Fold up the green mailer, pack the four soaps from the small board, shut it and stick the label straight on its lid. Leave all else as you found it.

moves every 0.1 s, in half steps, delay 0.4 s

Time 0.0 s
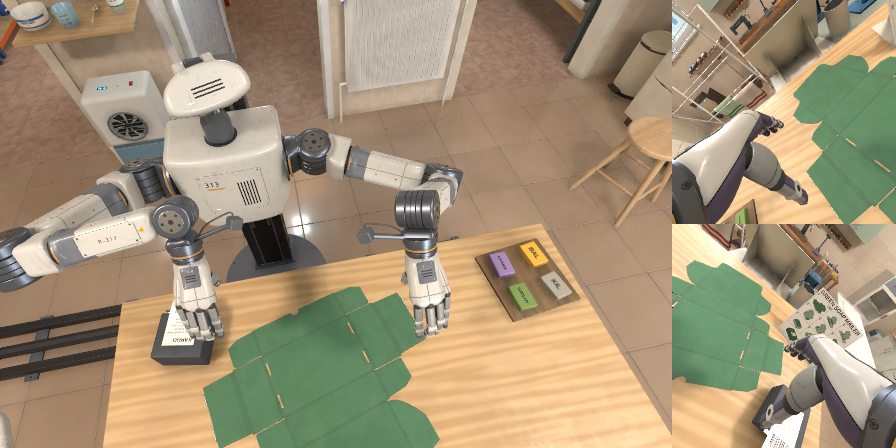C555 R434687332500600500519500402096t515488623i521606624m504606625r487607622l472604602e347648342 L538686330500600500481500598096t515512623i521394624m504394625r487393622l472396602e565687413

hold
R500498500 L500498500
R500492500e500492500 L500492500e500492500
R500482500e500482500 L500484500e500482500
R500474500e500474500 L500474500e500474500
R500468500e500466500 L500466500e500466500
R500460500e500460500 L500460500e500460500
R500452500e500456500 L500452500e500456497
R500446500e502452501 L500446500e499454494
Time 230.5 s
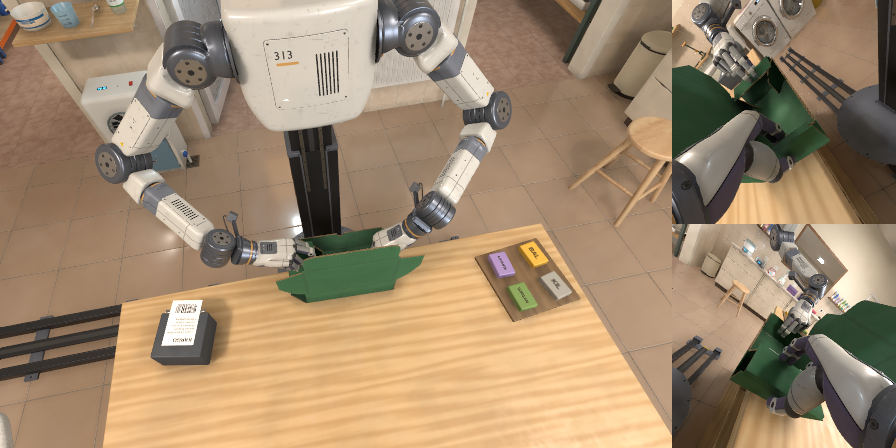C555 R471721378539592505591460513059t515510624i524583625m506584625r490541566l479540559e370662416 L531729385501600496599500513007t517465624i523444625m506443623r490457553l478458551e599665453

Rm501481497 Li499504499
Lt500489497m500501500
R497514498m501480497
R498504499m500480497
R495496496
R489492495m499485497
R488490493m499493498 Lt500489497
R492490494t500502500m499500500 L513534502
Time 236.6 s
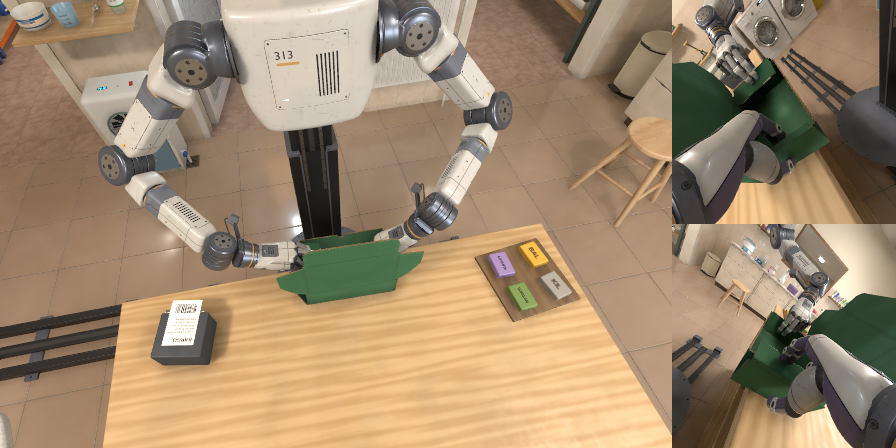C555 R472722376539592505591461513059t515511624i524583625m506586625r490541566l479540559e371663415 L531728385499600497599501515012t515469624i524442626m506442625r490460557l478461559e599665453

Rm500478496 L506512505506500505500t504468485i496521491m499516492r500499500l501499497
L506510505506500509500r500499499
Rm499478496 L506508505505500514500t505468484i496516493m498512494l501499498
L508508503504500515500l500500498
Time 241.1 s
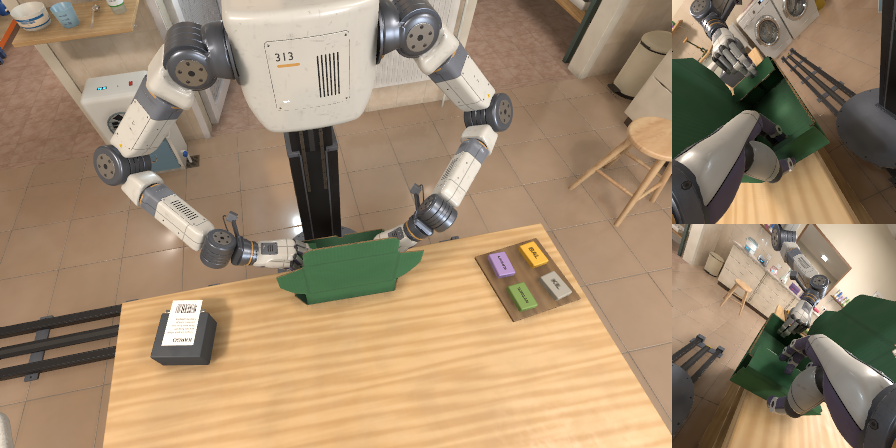C555 R470719376537593505592463514047t515511624i524583626m506562621r490541566l479540559e369661415 L531729385499600499599501515005t515467624i523447625m506446623r490457554l478458550e599665452

R526504502501500491500m500512502
R526504502501500491500m501510501
R526504502501500491500m501507501
R522504501t500501500m501505501
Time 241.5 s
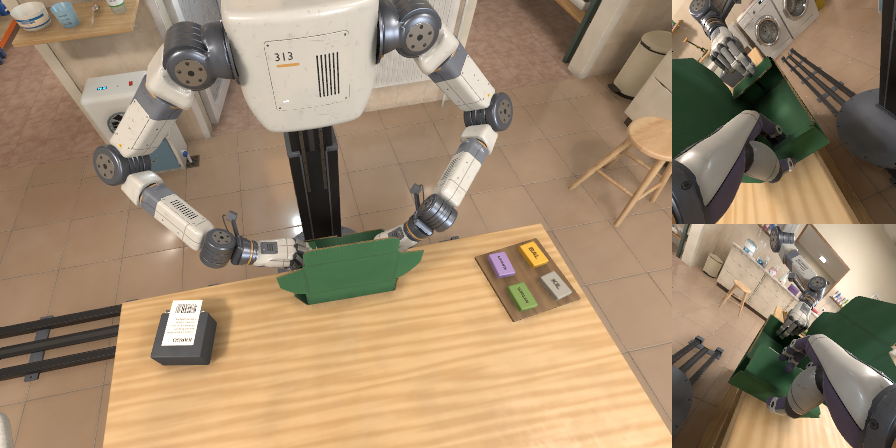C555 R472718377539592505591461514053t515510624i524583626m506573624r490541566l479540559e371663415 L531729385499600499599501516005t515467624i523447625m506446623r490457554l478458550e599665452

R513502499m500502500
Rm500498500
Rt501502500
hold
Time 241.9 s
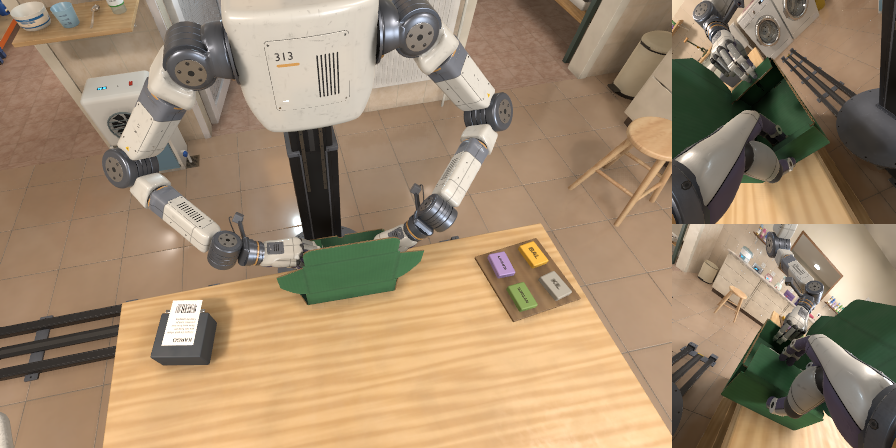C555 R477719377544589506588455513060t515509624i524583626m507585626r490541566l479540559e374666416 L531729385499600499599501516005t515467624i523447625m506446623r490457554l478458550e599665452

R501502498500500503500i500495500m500495500
R501508498498500516500t500501500
R503514500496500532500m500494499
R503520500495500541500i500495499m500494499
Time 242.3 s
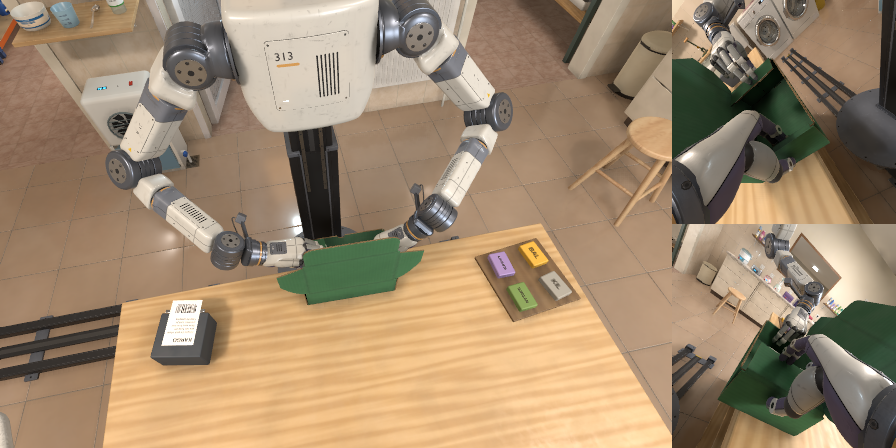C555 R478719377545589507588455513060t515509624i524583626m507585626r490541566l479540559e374666416 L531729385499600499599501516005t515467624i523447625m506446623r490457554l478458550e599665452

R503524500495500541500i500494500m500495500
R503526500494500535500i500495500m500501500
R501528498495500531500i500495500
R501526498496500526500t500509500i500498500m499496500r500500499
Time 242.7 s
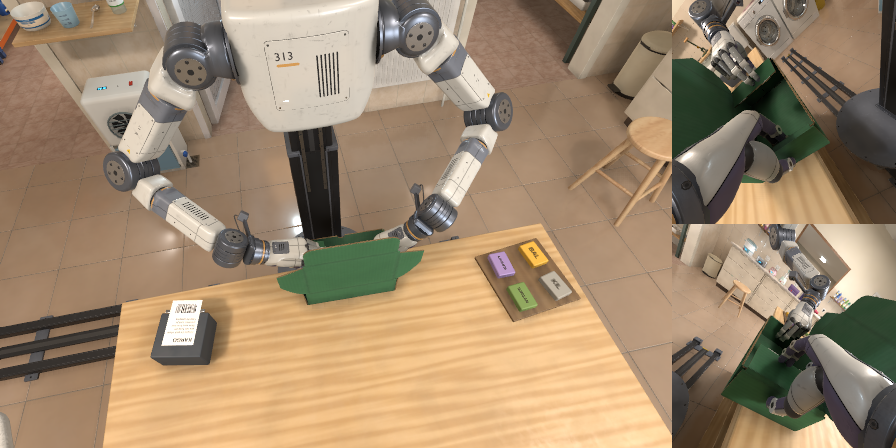C555 R478721377531595505594468514055t515509624i524578626m507580625r490541566l479540559e375665411 L531729385499600499599501516005t515467624i523447625m506446623r490457554l478458550e599665452

R498524499497500520500r500500498l500500499
R497518498498500513500t500508499i499498499m500494499r500500498l500500498
R495510496t500506499i499495499m500495499r500500498
R494506495t500505499i500495499m500496499
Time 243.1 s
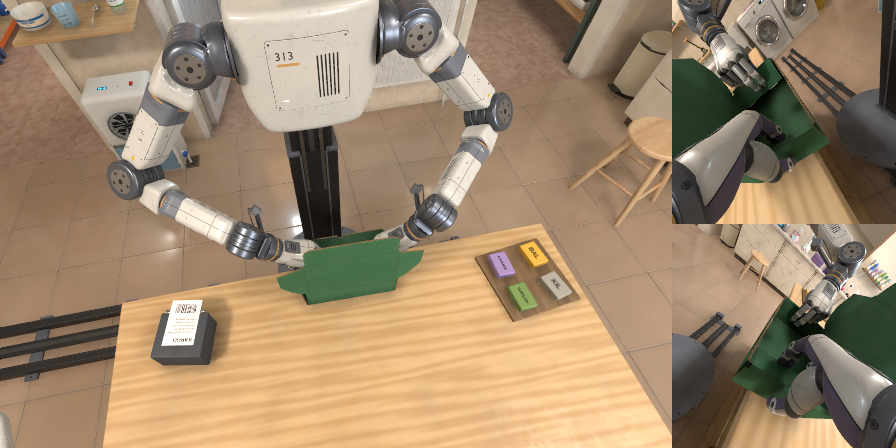C555 R477726377508600501599492515051t515510624i524573625m507579625r490541566l479540559e380668407 L531729385499600499599501516005t515467624i523447625m506446623r490457554l478458550e599665452

R491504496t500503500m500496500
R489502495t500503500i500495500m500496500
R488502496
R486500495t500503500i499494499m500495499r500499499
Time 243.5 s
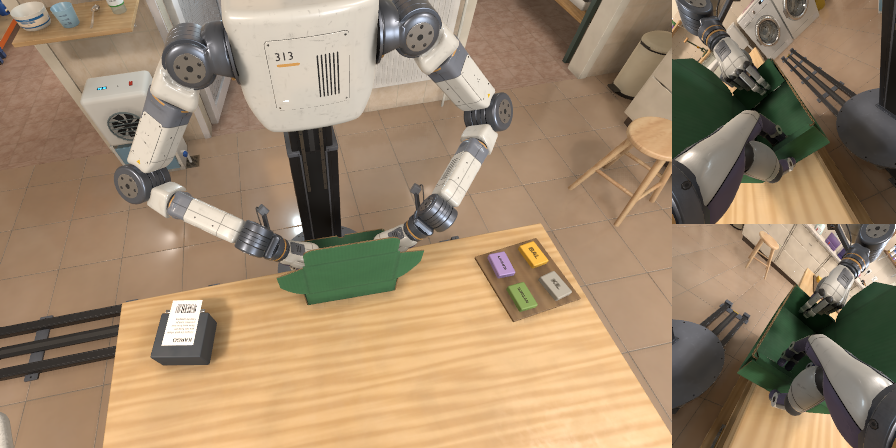C555 R476729377500600499599500515036t515521623i523571625m506572624r490541564l479540557e381669407 L531729385499600499599501516005t515467624i523447625m506446623r490457554l478458550e599665452

R485500497
R485498494
R486500495
R488500496
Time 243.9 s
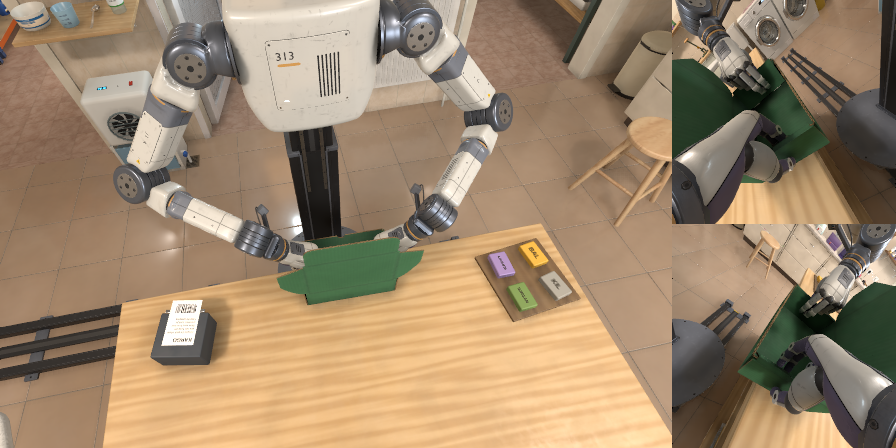C555 R476728377500600499599500515031t515524623i524570626m506570625r490542564l479540557e380668407 L531729385499600499599501515005t515467624i523447625m506446623r490457554l478458550e599665452

R492500497
R495500496
R497500498
Rt500502500i500494500m500496499
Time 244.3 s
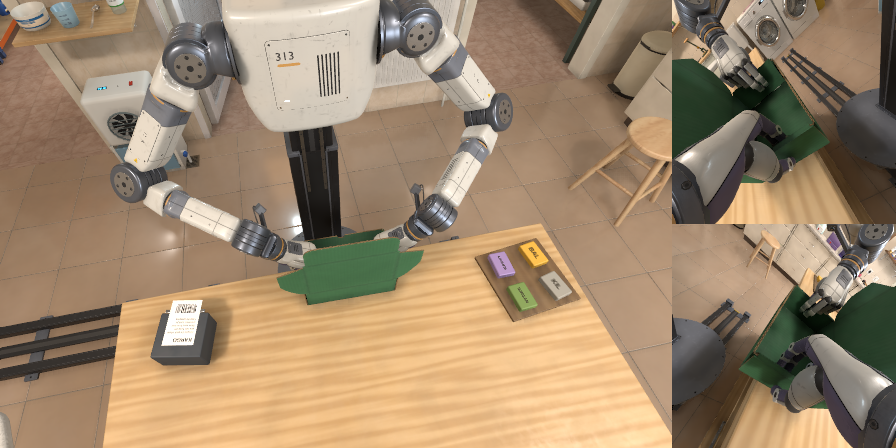C555 R474727377500600499599500515028t516526623i523568625m506569625r490541563l479539557e379667407 L531729385499600499599501515005t515467624i523447625m506446623r490457554l478458550e599665452

hold
Rt500502500i500494499m500495499
Rt500502500i499494499m500495500
Rt500502500i499494499
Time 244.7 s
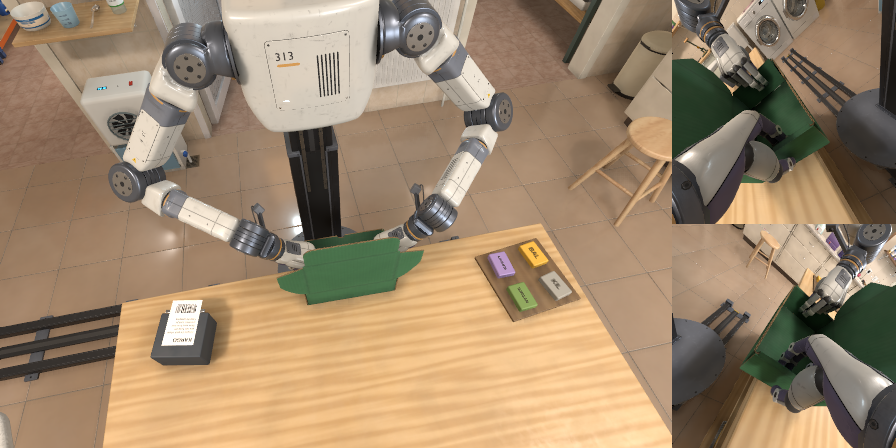C555 R474727377500600499599500515027t516526623i523568625m506568625r490541563l479539557e379667407 L531729385499600499599501515005t515467624i523447625m506446623r490457554l478458550e599665452

Rt500503499i499494499m500495499
Rt500505499i500493498m500494498r500500499l500500499
R501500498t500506499i500493498m500494498 L501500498500500500500
Rt500505499i499493498m500494498
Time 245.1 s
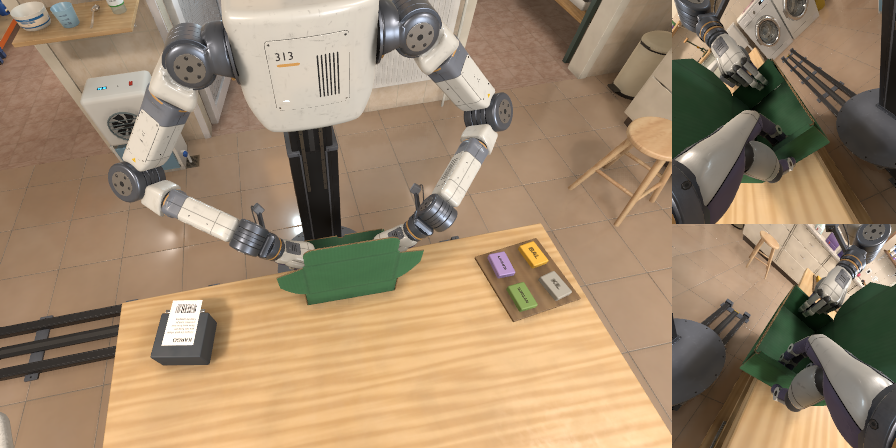C555 R474727377500600499599500515022t516528623i524565625m506565625r490541563l479539557e379667407 L531729385499600499599501515005t515467624i523447625m506446623r490457554l478458550e599665452

Rt500505499i499493499m499494499r500500499
Rt500507498i499493498m499495498l500501499
Rt501509498i499493498m500494498
Rt501510497i499492498m500493498r500501499
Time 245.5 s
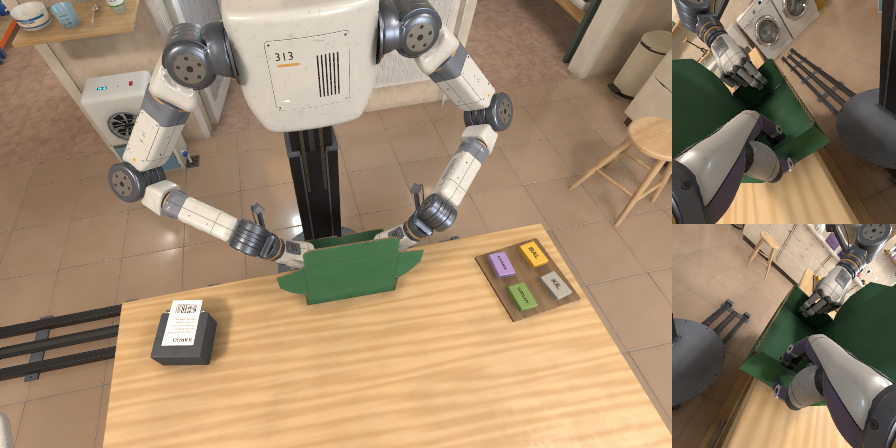C555 R474727377500600499599500515013t516533623i524561625m507561624r490541562l479539556e379667407 L531729385500600499599501515005t516466624i523446626m506445624r490457555l478458550e599665453

Rt501511497i499491498m500493498
Rt501512496i499490497m499492497l501500499
Rt501514496i498490497m499491497r499500499
Rt502516495i498489496m499491496 L500506500
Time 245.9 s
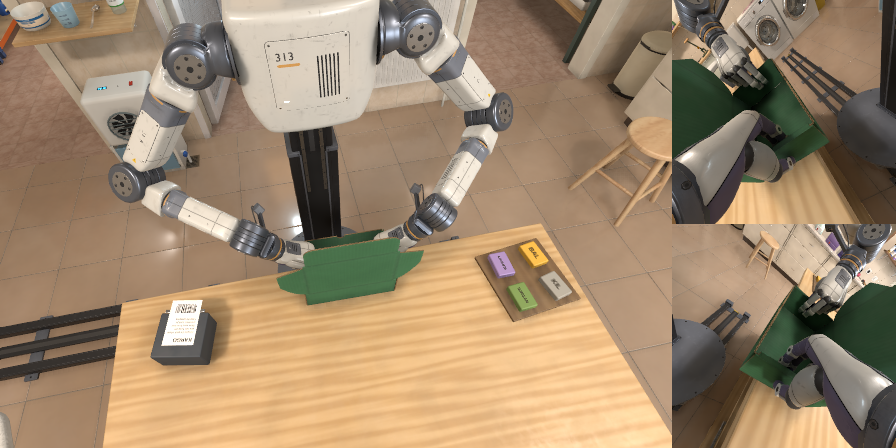C555 R474727377500600499599500515010t516535623i523559625m506559624r490541561l478540555e379667407 L531729385499600499599501515005t515466624i523446626m506445624r490457555l478458550e599665453

R498500499t502517494i498489496m500490496r500500499l500500499 L500512500
R496500499t502519493i498488496m500489495 L500518500
Ri497487496r500501499
R498500499t502519492i497486495m499488494
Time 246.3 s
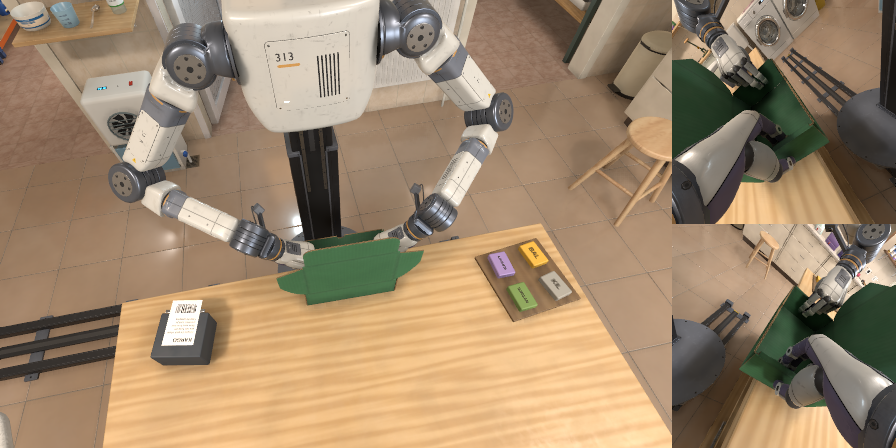C555 R474727377500600499599500515008t515535623i524558625m506558625r490541560l479540555e379667407 L531729385499600499599501515005t515466624i523446626m506445624r490457555l478458550e599665453

hold
Rt502521491i497485493m498487493r500500499l500501499
hold
Rt503523490i497484493m499486493r500500499
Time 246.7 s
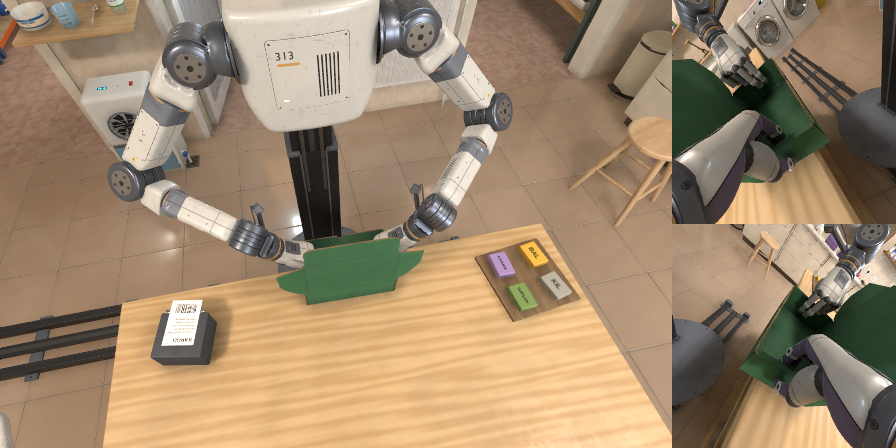C555 R474726377500600499599500515006t516536623i524557626m507558625r490542559l479540554e378667407 L531729384499600498599501515005t516466624i523446625m506446623r490457554l478458550e598665453

R500502497
Rt503525489i496483493m500485492r500501499l500500499
hold
Rt503527488i496482493r500500499
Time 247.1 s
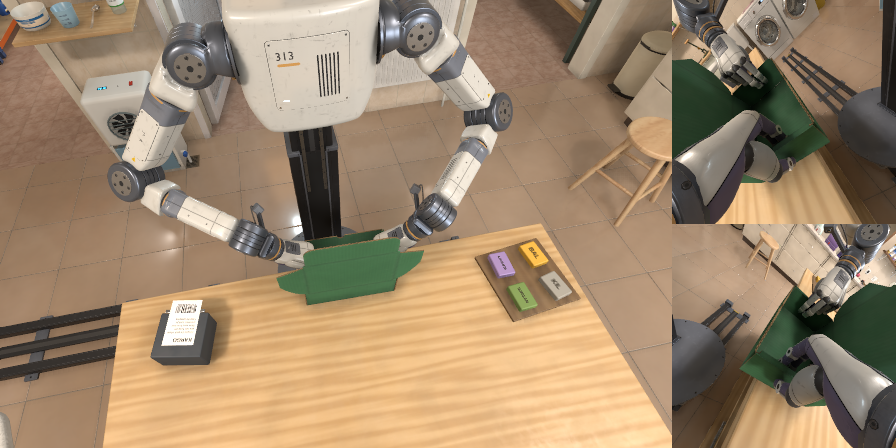C555 R474726377500600499599500515006t515537623i524557625m505558625r490542558l478541553e378667407 L531729384499600498599501515005t516466624i523446625m506446623r490457554l478458550e599665453

R500502497
Rt504528486i498481491m498484491r500500499
hold
hold
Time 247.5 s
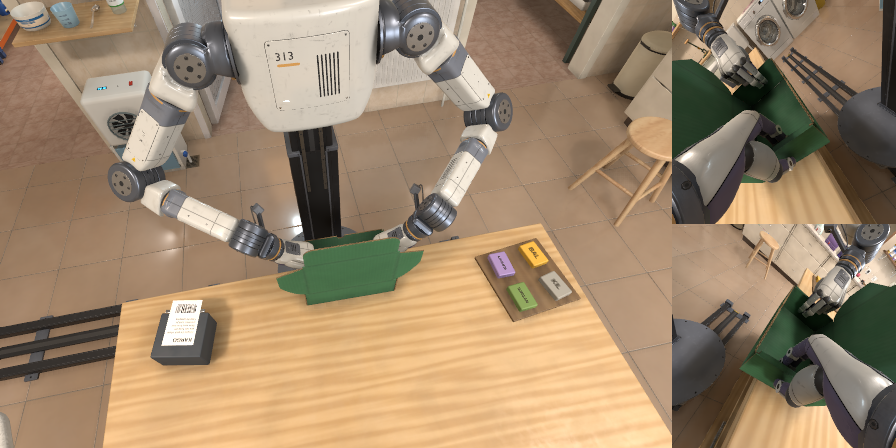C555 R474727377500600499599500515005t515537623i522557626m507557625r490543557l478541552e378667407 L531729384499600498599501515005t516466624i523446625m506446623r490457554l478458550e598665452

hold
R500504500t503526488i493484493m502486493r499501499l500501499
R500510500t502520492i494487494m502489495
R501516498t501516494i495488495m502491496
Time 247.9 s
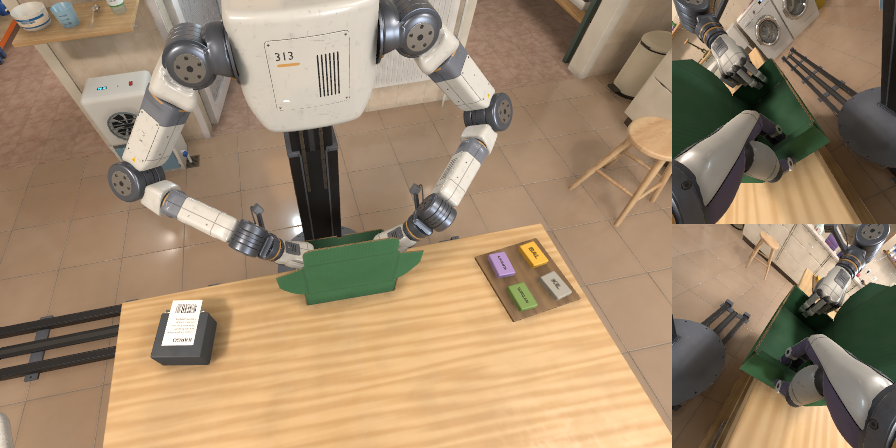C555 R474727377500600499599500515004t516537623i527556625m503556624r490543557l478541552e378667407 L531729384499600498599501515005t516466624i523446625m506446623r490457554l478458550e598665452

R501522498t501513495i497489496m501492497
R498528499t500512496i497491496m501494497
R497532498t500511497i498493498m500496499
R496532499t501511497i499495498m500496498
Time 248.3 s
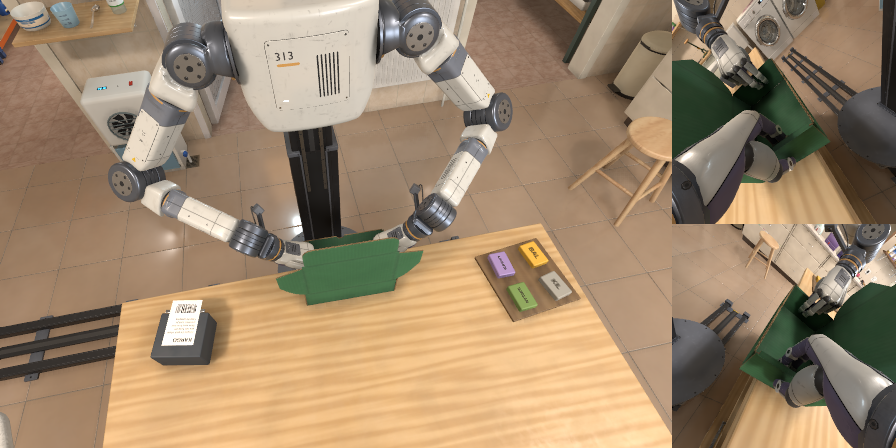C555 R474727377501600499599500515005t516536623i524556625m505556624r489543556l478542551e379667407 L531729384500600498599501515005t516466624i523446625m506446623r490457554l478458550e598665452

R494534498503500502500t501511497m500497499
R494536498t501511497m500498499
Ri500498499
R491534499t500511497m500499500r500500502
